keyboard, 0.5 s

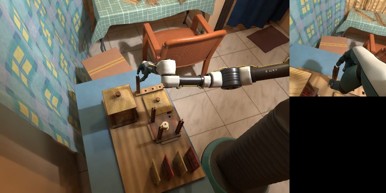R -21 864 666, -48 87 -14, -27 1 96, 23, tips 15 20 124, 15 74 125, 7 43 74, -10 40 66, -22 39 59. Base. Camera 1100, 1 85 53, 100 -1 0

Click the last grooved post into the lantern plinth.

> a7 f6 w15 x1
